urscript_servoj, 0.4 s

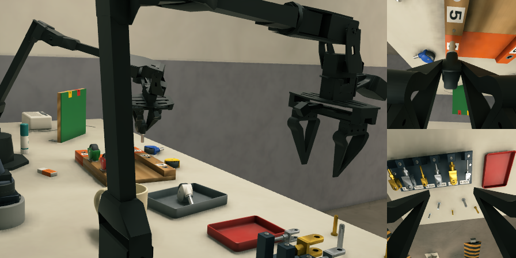R joints -1 -5 100 3 84 1, 395 -469 1019, 1 4 -100, 4 100 5, 66. L joints 31 27 78 -26 90 121, 479 326 933, 3 49 -87, -100 6 0, 24. Camera -168 -961 1190, 54 83 -18, 84 -54 5
servoj([-0.0238, -0.0804, 1.7502, 0.0452, 1.4652, 0.0151]) # right
rq_move(0) # right
servoj([0.5333, 0.4754, 1.3544, -0.4514, 1.5647, 2.1038]) # left
rq_move(163) # left

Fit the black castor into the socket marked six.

servoj([0.4216, 0.3964, 1.4893, -0.4816, 1.4615, 2.0327]) # left
rq_move(165) # left
